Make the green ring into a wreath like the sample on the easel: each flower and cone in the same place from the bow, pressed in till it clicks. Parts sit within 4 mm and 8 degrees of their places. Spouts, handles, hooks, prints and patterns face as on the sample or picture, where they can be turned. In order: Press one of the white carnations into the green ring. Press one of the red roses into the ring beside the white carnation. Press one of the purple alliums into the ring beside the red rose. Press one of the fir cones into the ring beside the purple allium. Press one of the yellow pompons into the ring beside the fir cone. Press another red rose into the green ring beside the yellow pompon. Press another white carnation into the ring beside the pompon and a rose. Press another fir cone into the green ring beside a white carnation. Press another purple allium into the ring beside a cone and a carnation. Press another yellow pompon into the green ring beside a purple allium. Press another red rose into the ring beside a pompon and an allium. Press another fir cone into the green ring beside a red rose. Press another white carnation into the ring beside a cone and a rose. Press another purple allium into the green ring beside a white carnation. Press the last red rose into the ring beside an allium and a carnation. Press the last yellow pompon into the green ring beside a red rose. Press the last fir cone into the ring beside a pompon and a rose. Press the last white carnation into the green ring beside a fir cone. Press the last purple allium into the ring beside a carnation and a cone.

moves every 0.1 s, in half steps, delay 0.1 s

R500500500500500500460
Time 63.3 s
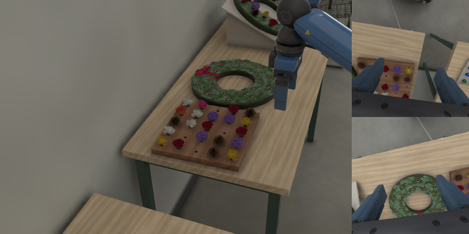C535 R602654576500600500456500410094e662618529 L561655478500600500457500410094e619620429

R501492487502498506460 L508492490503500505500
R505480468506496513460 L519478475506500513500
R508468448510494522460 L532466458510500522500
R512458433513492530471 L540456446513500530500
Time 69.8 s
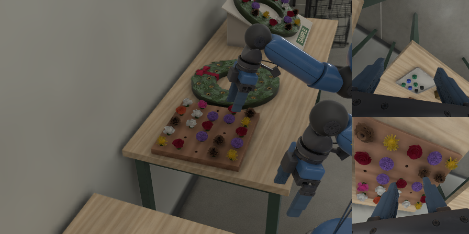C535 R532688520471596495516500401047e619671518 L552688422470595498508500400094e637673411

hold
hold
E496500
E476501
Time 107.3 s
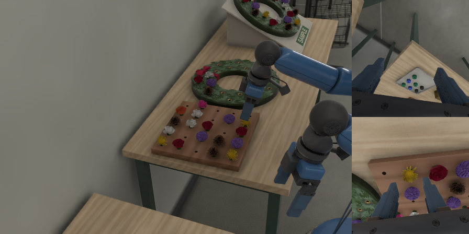C535 R544704530476597508470500405046e633673518 L552688422470595498508500400094e637673411

R499550498
R500548500
R500532500
R500516500
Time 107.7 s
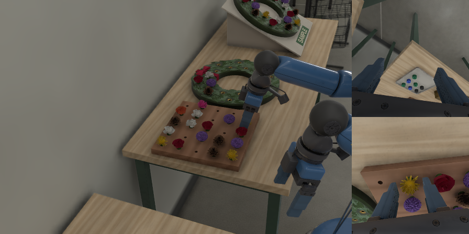C535 R543713530476597508470500405046e635673518 L552688422470595498508500400094e637673411

hold
R501500502
R501500502500500500480
hold
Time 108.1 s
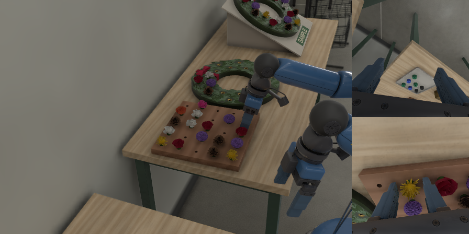C535 R544714530476597508470500405046e635673517 L552688422470595498508500400094e637673411

hold
hold
hold
hold
R500494500
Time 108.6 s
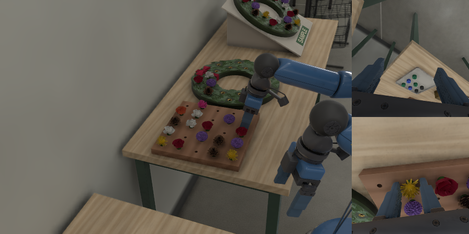C535 R544714530476597508470500405034e635673517 L552688422470595498508500400094e637673411

R500474500
R498452504
R493438526
R486438552500502500500
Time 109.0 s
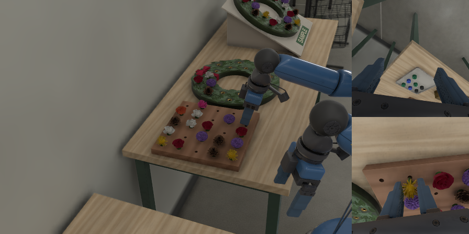C535 R543708530476597508470500405028e634673518 L552688422470595498508500400094e637673411

R481458574
R476478587500504500500
R474492593
R475498595500504500500
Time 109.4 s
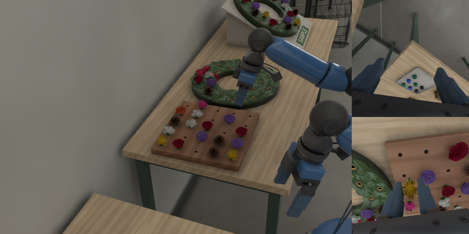C535 R539699545476597508468500405028e625672521 L552688422470595498508500400094e637673411

R475500595
R475498595502504499500
R475500595
R477504589501504502500
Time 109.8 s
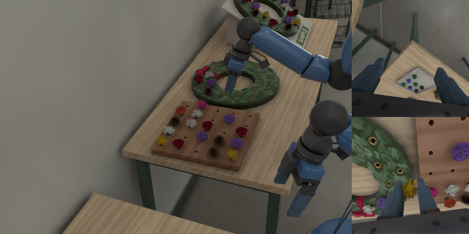C535 R534699566477597508466500406028e615669529 L552688422470595498508500400094e637673411

R482514571
R489520550
R495512525
hold
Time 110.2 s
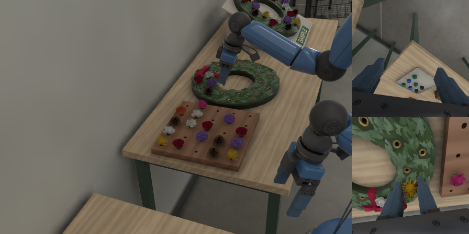C535 R530702582477597508464499407028e609666536 L552688422470595498508500400094e637673411

hold
R501500497
hold
hold
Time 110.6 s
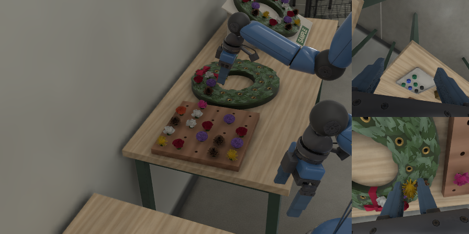C535 R530702583477597509464500407028e608666536 L552688422470595498508500400094e637673411

R500522500
R500544500500500500490
R500546500500500500490
R500536500500500500490
